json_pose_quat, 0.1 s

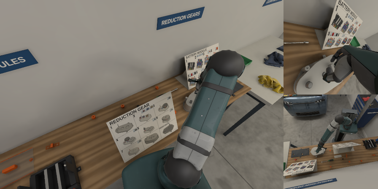R 498 -421 144, -11 6 -99, 73 -67 -12, 13, tips 17 27 107, 18 66 108, 6 43 74. Base. Head -17 50. Camera 14 150 853, 62 -19 -76, -29 -96 0
{"arm": {"position": [0.498, -0.421, 0.144], "rotation": [0.052, -0.914, -0.401, 0.037], "gripper": 0.013, "thumb": [0.017, 0.027, 0.107], "index": [0.018, 0.066, 0.108], "middle": [0.006, 0.043, 0.074]}, "base": [0.000, 0.000, 0.000], "head": [-0.298, 0.870]}

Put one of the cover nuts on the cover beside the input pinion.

{"arm": {"position": [0.502, -0.408, 0.141], "rotation": [0.061, -0.882, -0.461, 0.081], "gripper": 0.012, "thumb": [0.017, 0.026, 0.107], "index": [0.018, 0.064, 0.108], "middle": [0.006, 0.044, 0.074]}}
